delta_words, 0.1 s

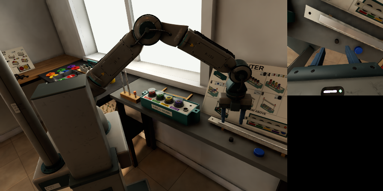R 302 513 592, 0 100 0, 94 0 -33, 56. Base. Camera 624, -7 50 86, 99 14 0

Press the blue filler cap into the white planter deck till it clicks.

R right 33 down 12 near 40 cw 3 close 3 B500500500
